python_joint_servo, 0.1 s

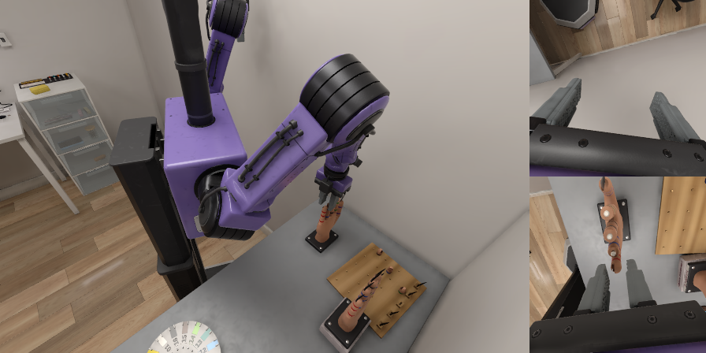R joints 150 13 31 124 128 49 14, 393 -113 235, 0 0 -100, 46 -89 0, 26. L joints 161 -17 -82 91 67 -128 -32, 250 500 597, 0 0 -100, 0 100 0, 94. Torso joints 785. Base. Camera 45 -566 816, 22 72 -66, 96 -28 1
right.servo_j([2.625, 0.227, 0.538, 2.163, 2.235, 0.853, 0.242])
right.gripper.move(0.026)
left.servo_j([2.807, -0.299, -1.434, 1.594, 1.177, -2.232, -0.551])
left.gripper.move(0.094)
torso.move(0.785)
base.move(0.000, 0.000, 0.000)

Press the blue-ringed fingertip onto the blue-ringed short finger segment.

right.servo_j([2.589, 0.358, 0.524, 2.076, 2.116, 1.000, -0.261])
left.servo_j([2.806, -0.300, -1.432, 1.592, 1.179, -2.233, -0.547])
